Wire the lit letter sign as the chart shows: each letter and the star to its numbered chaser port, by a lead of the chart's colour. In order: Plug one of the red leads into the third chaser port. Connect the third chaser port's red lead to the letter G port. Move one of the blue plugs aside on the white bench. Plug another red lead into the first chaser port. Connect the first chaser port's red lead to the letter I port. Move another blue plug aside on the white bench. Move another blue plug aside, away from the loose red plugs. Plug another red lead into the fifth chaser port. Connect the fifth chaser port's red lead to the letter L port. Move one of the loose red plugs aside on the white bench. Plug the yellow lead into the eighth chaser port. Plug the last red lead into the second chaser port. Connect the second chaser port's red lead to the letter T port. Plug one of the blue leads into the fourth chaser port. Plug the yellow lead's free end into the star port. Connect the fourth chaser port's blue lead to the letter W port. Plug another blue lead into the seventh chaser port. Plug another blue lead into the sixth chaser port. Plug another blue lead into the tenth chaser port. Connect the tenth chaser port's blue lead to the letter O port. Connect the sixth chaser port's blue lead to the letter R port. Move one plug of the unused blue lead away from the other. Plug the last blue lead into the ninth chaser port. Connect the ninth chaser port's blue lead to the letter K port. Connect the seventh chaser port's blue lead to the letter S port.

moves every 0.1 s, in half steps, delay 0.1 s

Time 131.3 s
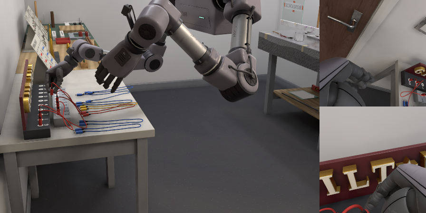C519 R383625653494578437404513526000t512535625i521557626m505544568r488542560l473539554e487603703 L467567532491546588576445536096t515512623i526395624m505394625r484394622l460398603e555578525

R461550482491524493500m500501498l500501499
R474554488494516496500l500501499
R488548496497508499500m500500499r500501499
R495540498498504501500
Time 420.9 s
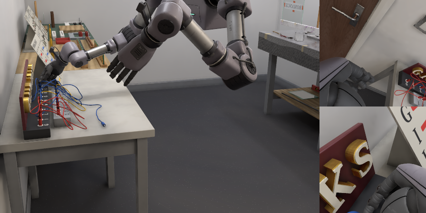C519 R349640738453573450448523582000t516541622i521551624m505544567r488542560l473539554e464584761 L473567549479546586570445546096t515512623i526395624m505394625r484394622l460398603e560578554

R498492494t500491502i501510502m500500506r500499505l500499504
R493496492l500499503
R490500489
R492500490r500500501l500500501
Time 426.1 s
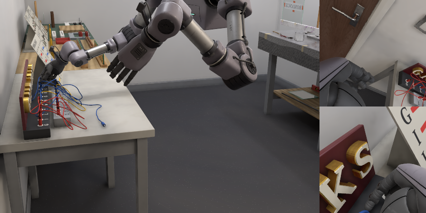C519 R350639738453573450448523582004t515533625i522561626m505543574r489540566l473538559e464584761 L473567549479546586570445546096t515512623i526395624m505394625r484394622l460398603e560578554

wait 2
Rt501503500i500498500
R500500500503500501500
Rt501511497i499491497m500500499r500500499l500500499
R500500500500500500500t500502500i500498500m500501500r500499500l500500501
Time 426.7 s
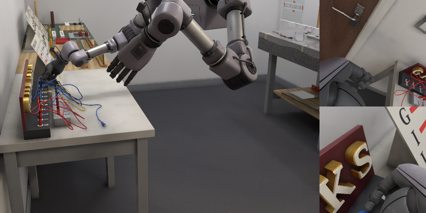C519 R350639738453573451448522582002t515535625i522559626m505543574r489540566l473538559e464584761 L473567549479546586570445546096t515512623i526395624m505394625r484394622l460398603e560578554

R500504500t500503499i500498500m500500499l500500501
R500506500t501509497i500493497m500500498r500500498l500500499
R502508499t501515494i499487494m500500497r500500497l500500497
R502510499t501511496i499490496m500500497r500500497
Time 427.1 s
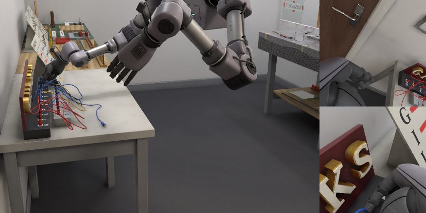C519 R350639738453573451448522582000t515539624i521556625m505544573r489540566l473538559e464584761 L473567549479546586570445546096t515512623i526395624m505394625r484394622l460398603e560578554

R504514500t501511496i499490496m500500497r500500497l500500498
R506518500t502513495i499488495m500500497r500500497l500500498
R508520499m500500497r500500497l500500498
R508522499m500500497r500500497l500500498
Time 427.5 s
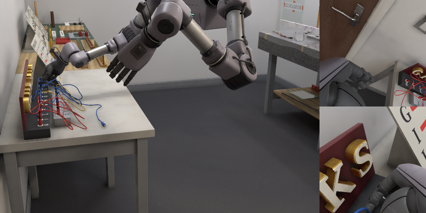C519 R350640738453573450447522582000t515540623i521555624m505544570r489540562l473538556e465585760 L473567549479546586570445546096t515512623i526395624m505394625r484394622l460398603e560578554

R508524499t501515495i499487495m500500497r500501497l500501498
R508524499i499486494m500500497l500501498
R509526501m500500497r500501498l500501498
R511528500t501514495i499488495m500501498r500501498l500501498
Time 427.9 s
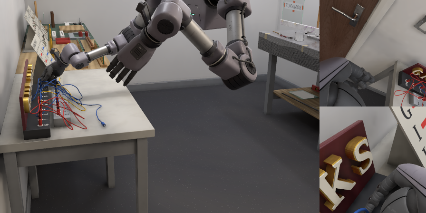C519 R350641738452572450447521582000t515539624i521554624m505544565r488541558l473539553e465585759 L473567549479546586570445546096t515512623i526395624m505394625r484394622l460398603e560578554

Rt501513495i499490496r500501499
Ri499491496m500501499r500502499l500501499
Rt500512496
Rt501513496i499490496
R511524502t501514495i499489495
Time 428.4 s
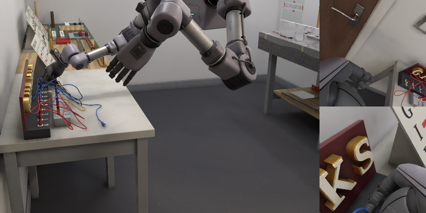C519 R349641737452572450447521582000t516539624i521554624m505545563r488543556l472540551e465586759 L472567549479546586570445546096t515512623i526395624m505394625r484394622l460398603e560578554

R507512502t500509497i499494498m500499503r500499502l500499502
R503498503t499498499i500503500m500498507r500497506l501498505
R508488510504498494500t499491501i501509502m500499507r500498506l500499506
R515476518508492493500t500490501i501510501m500500506r500498507l500499505
R513462519515484488500t500492501i501507501m500500505r500499505l500499504
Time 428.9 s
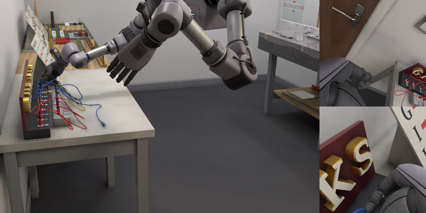C519 R350640738454574451447522582000t515536623i521558625m505543569r489541561l473538556e464584761 L473567549479546586570445546096t515512623i526395624m505394625r484394622l460398603e560578554

R509454514519474482500t500497500i500502500m500500504
R502450506523464475500
R499450498526456471500
R505456483525450469500
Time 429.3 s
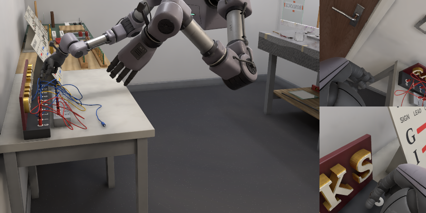C519 R353632741472585455436519575010t515529624i522565625m505543574r489540566l473537560e461573770 L473567549479546586570445546096t515512623i526395624m505394625r484394622l460398603e560578554

R516464469523446470500
R528474454519444472500
R536480448516444473500
R542486440512442474500
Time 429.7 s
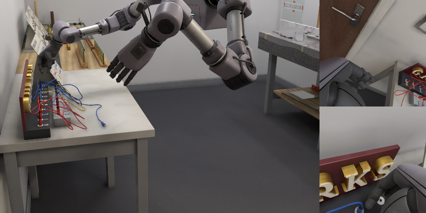C519 R356625737501593464419522554010t515529624i522564625m505544574r489540566l473537560e454567770 L473567549479546586570445546096t515512623i526395624m505394625r484394622l460398603e560578554

R544490439509444478500
R544492435506442481500
R547494436504442482500
R548496433500442483500
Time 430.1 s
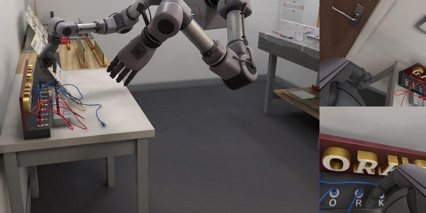C519 R367622724531593480408535516010t515529624i522564625m505544574r489540566l473537560e451570765 L473567549479546586570445546096t515512623i526395624m505394625r484394622l460398603e560578554

R550498433498442484500
R550498433495442487500
R552498432493442488500
R554500433492442490500
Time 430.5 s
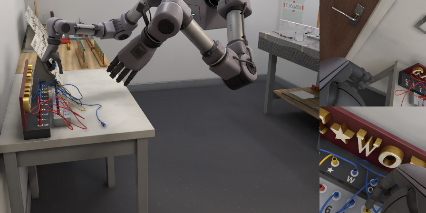C519 R378621711546589496413544477010t515529624i522564625m505544574r489540566l473537560e449577757 L473567549479546586570445546096t515512623i526395624m505394625r484394622l460398603e560578554

R552500434490442491500
R554500433487442494500
R554500433485444495500
R555500435483444495500
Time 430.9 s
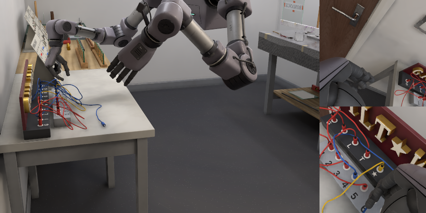C519 R390621697550586511434546441010t515529624i522564625m505544574r489540566l473537560e450584747 L473567549479546586570445546096t515512623i526395624m505394625r484394622l460398603e560578554

R555502435482444496500
R555502435478444499500
R556504437477444500500
R554504439475444503500
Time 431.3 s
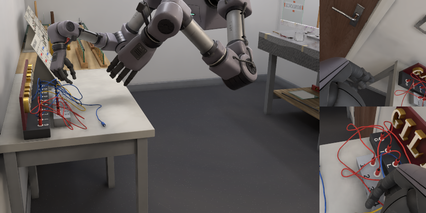C519 R401622684545587519464537415010t515529624i522564625m505544574r489540566l473537560e453591738 L473567549479546586570445546096t515512623i526395624m505394625r484394622l460398603e560578554

R553504440475446503500
R552506445474448503500
R550508445470446505500
R550510450469448507500
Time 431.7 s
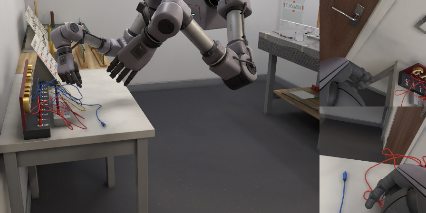C519 R412623671535592519500520402010t515529624i522564625m505544574r489540566l473537560e457596728 L473567549479546586570445546096t515512623i526395624m505394625r484394622l460398603e560578554

R547510453467450508500
R547514455465450509500
R545516456463450509500
R544518458461450510500
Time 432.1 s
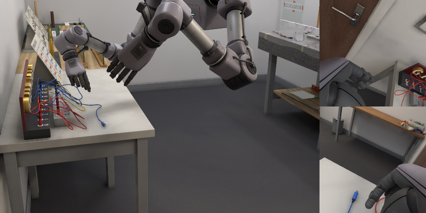C519 R420625662525596509532501405010t515529624i522564625m505544574r489540566l473537560e463600721 L473567549479546586570445546096t515512623i526395624m505394625r484394622l460398603e560578554

R539520462462452512500
R537524467460454513500
R535528468458454513500
R534530470455456512500
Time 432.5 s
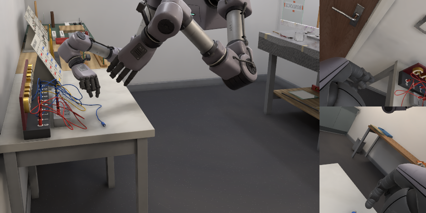C519 R430629652516598486567479429010t515529624i522564625m505544574r489540566l473537560e469603716 L473567549479546586570445546096t515512623i526395624m505394625r484394622l460398603e560578554

R529534474455458512500
R527540480452458515500
R522542484454462515500
R517542487456466514500
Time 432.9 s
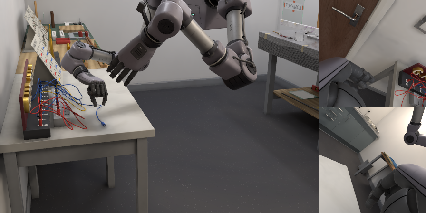C519 R436636645515591460587469462010t515529624i522564625m505544574r489540566l473537560e473605713 L473567549479546586570445546096t515512623i526395624m505394625r484394622l460398603e560578554

R512542491460470513500
R507540495464474511500
R504536499469478509500
R502530499476482509500
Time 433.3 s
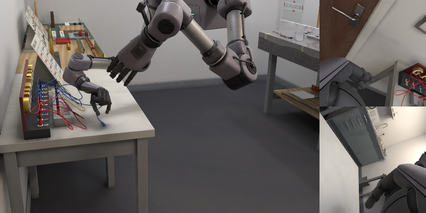C519 R439645642519577439595470492010t515529624i522564625m505544574r489540566l473537560e473605711 L473567549479546586570445546096t515512623i526395624m505394625r484394622l460398603e560578554

R501526502481486507500
R501516502
R501506502496498501500
hold
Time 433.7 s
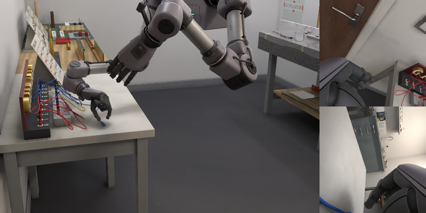C519 R439649642522569431596474505010t515529624i522564625m505544574r489540566l473537560e472604710 L473567549479546586570445546096t515512623i526395624m505394625r484394622l460398603e560578554

R500500500
R500502500
R500510500
R500520500502502499500
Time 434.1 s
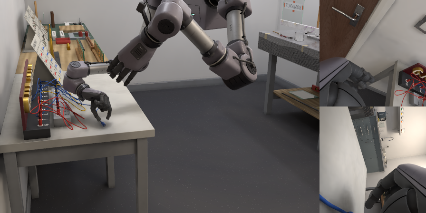C519 R439650642522568430597475506010t515529624i522564625m505544574r489540566l473537560e472604710 L473567549479546586570445546096t515512623i526395624m505394625r484394622l460398603e560578554

R499524498
R499524498500502500500
R497522499
R500518500
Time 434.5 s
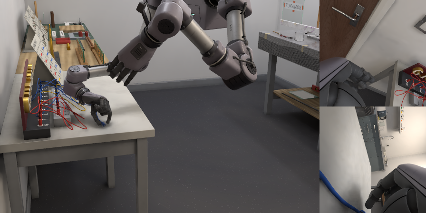C519 R439655642522568430597474505010t514529624i522564625m505544574r489540566l473537560e472604709 L473567549479546586570445546096t515512623i526395624m505394625r484394622l460398603e560578554

R502512499
hold
Rt504495502
Rt505494502
Rt504496502i500499500
R506508498t503501501i499496500
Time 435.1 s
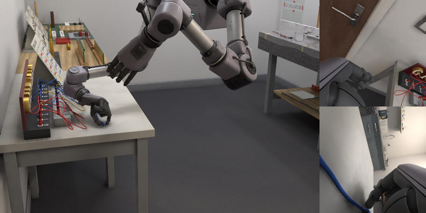C519 R439656642521568430597475504006t512533623i522564625m505544574r489540566l473537560e471604708 L473567549479546586570445546096t515512623i526395624m505394625r484394622l460398603e560578554

hold
R506508498t503502501i500496500
Rt503502501i499495500
Rt503503501i499495500
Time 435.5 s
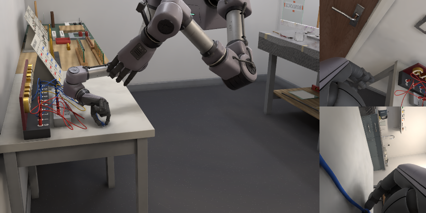C519 R439656642521568430597475504003t512534624i522562626m505544574r489540566l473537560e471604708 L473567549479546586570445546096t515512623i526395624m505394625r484394622l460398603e560578554

Rt503504500i499493499
Rt503505500i499492499
R506508498t503502500i500495499
R504500499t503506498i499492497m500500499l500500499
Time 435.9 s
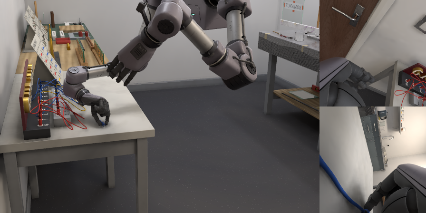C519 R439655642522568430597474505000t512536625i521559627m505544574r489540566l473537560e471604708 L473567549479546586570445546096t515512623i526395624m505394625r484394622l460398603e560578554

R506490498t503510497i499488495m500500497r500500498l500500497
R504476499t503513496i499487495r500500497
R500466500t502509497i499492497m500500497r500500497l500500497
R498476501t502506498i500495498m500500497r500500497
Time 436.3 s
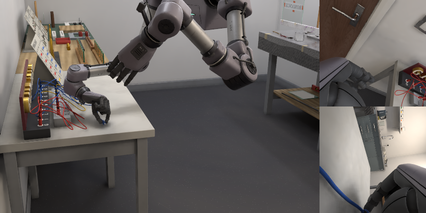C519 R439652642521569430597474504000t513536624i521557626m505544572r489540563l473537557e472604709 L473567549479546586570445546096t515512623i526395624m505394625r484394622l460398603e560578554

Rm500500497r500500497l500500498
Rm500500497r500501498l500501498
R500500500
hold
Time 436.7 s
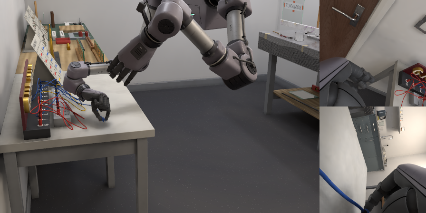C519 R439650642521569430597474504000t513536624i521558626m505544567r489540560l473538554e472604710 L473567549479546586570445546096t515512623i526395624m505394625r484394622l460398603e560578554

R500510500t501505499r500501500
R500522500l500500501
R500526500i500495499m500500501
R500522500
R500516500
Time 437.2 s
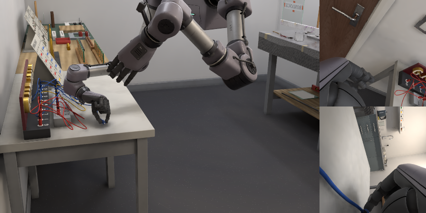C519 R439654642521568430597474504000t513536624i521558626m505544567r488541560l473538555e472604709 L473567549479546586570445546096t515512623i526395624m505394625r484394622l460398603e560578554

R500514500
R500512500
R502514499
hold
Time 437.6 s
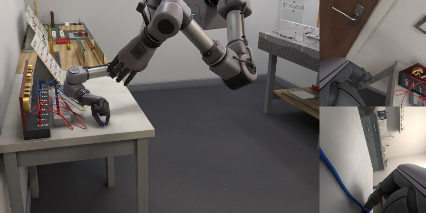C519 R439656642522568430596474505000t513537624i522560627m505544568r488541560l473538555e471604708 L473567549479546586570445546096t515512623i526395624m505394625r484394622l460398603e560578554

R504514499501502502500t502503499i499492497
hold
hold
R504500499t503505499i499490497
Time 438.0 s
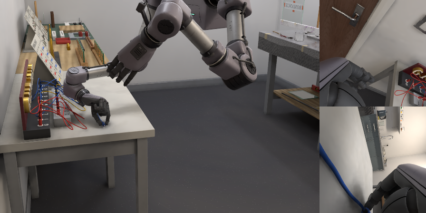C519 R439656642522568430596474505000t513538624i522560626m505544568r488541560l473538555e471604708 L473567549479546586570445546096t515512623i526395624m505394625r484394622l460398603e560578554

R503484501503502503500t503506499i499489497m500500499r500500499l500501499
R502464506506506504500t502507498m500501498l500501498
R499450513513510506500t501506498i499495498
R496442525525518506500t501505498l500499500
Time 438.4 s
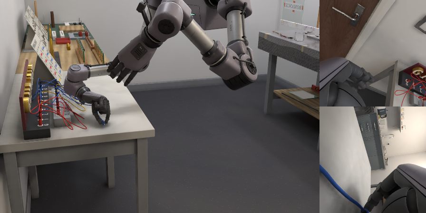C519 R439652642519570431597475502000t514536625i521558626m505544567r488541559l473539554e473605710 L473567549479546586570445546096t515512623i526395624m505394625r484394622l460398603e560578554

R495438532536528504500t502506498m500499501r500500501
R490440538544540499500l500500501
R485446542552548496500t502507498
R482454545553556493500i499493498r500500499
